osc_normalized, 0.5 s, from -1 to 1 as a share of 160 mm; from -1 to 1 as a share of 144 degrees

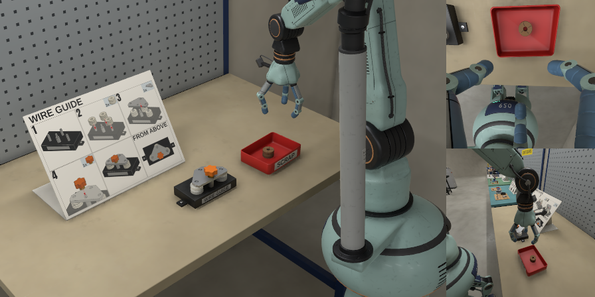R 345 -109 201, 1 0 -100, -56 -83 -1, 79, tips 0 -48 147, 41 24 146, -41 24 146. Base. Camera -558 1183 1046, 56 -64 -53, -76 -66 -1

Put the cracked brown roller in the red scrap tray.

done
